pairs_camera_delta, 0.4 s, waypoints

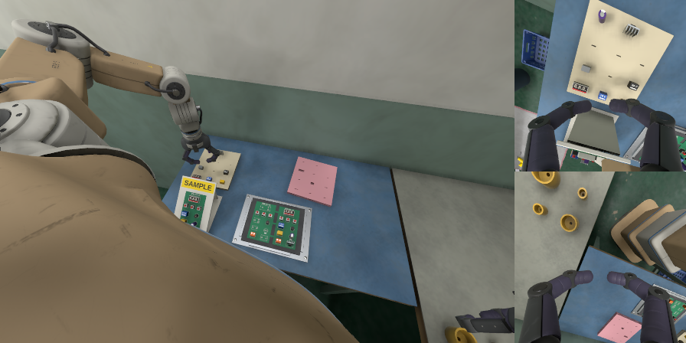R 419 282 356, 0 57 82, -99 11 -8, 18, tips 0 -18 130, 0 17 131. L -205 -33 704, -1 58 82, 99 -14 10, 23, tips 0 20 130, 0 -19 130. Base. Head 40 55. Camera 656, 0 -57 -82

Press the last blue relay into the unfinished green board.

R: position x=+0 y=+0 z=+1 rotation rx=-0.1 ry=+0.0 rz=+0.0 grip=-1 thumb thumb_x=+0 thumb_y=+0 thumb_z=+0 index index_x=+0 index_y=+0 index_z=+0 | L: position x=+9 y=+51 z=+25 rotation rx=+0.3 ry=+13.1 rz=+17.9 grip=+1 thumb thumb_x=+0 thumb_y=+0 thumb_z=+0 index index_x=+0 index_y=+0 index_z=+0 | base forward=+0 left=+0 turn_left=+0.0 | head pan=-0.1 tilt=+0.0
